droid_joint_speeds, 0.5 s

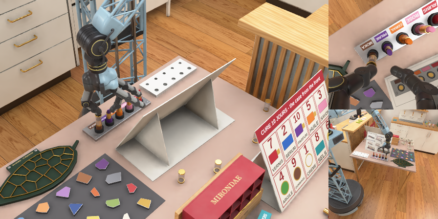R joints 17 73 -47 97 -106 -50 18, 499 -511 963, 3 4 -100, 49 87 5, 26, tips 0 -24 174, 30 125 157, 0 25 178, -30 125 157. Torso joints 787. Base. Camera 1425 -1145 1982, -52 52 -68, 69 72 2

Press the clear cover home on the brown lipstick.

[-0.12, -0.12, -0.07, 0.06, -0.10, -0.06, 0.05, 0.73, 0.000, -0.011, 0.001, 0.000, 0.000, 0.000, 0.000, 0.007, 0.001, 0.000, 0.000, 0.000, 0.001, 0.000, 0.000, 0.000]
